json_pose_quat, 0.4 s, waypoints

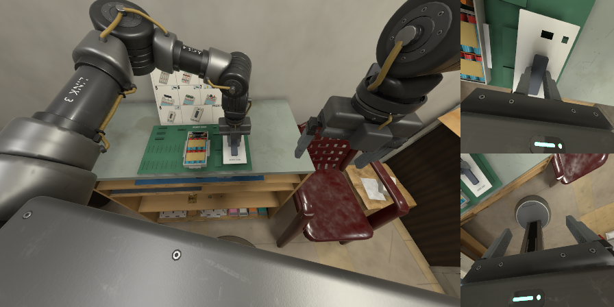R 337 -147 1171, 0 0 -100, 0 -100 0, 110. L 512 83 946, 1 0 -100, 25 -97 0, 25. Base. Camera 121 14 1431, 57 12 -81, 21 -98 0
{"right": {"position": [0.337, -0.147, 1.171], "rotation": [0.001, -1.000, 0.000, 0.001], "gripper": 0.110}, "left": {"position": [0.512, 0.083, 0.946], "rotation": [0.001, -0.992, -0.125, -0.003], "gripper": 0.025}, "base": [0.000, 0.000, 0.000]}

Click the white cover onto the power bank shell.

{"right": {"position": [0.337, -0.146, 1.171]}, "left": {"position": [0.494, 0.193, 0.946], "rotation": [0.001, -0.992, -0.125, -0.001], "gripper": 0.016}}
